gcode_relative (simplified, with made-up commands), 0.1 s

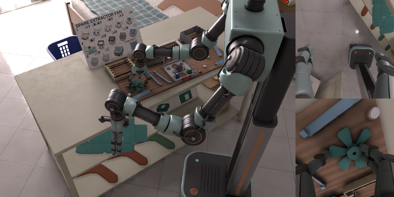R 561 -202 35, 9 3 -100, 96 28 9, 62, tips 0 -41 145, 12 39 147, -12 39 147. L 512 318 192, 0 0 -100, 0 -100 0, 126, tips 0 75 145, 12 -74 147, -12 -74 147. Base. Camera 226 1036 1214, 16 -68 -71, -98 -20 -2

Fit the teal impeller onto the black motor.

T1 G91 G1 X-2.5 Y-1.8 Z5.4 A0.0 B0.1 C-0.2 S47.6
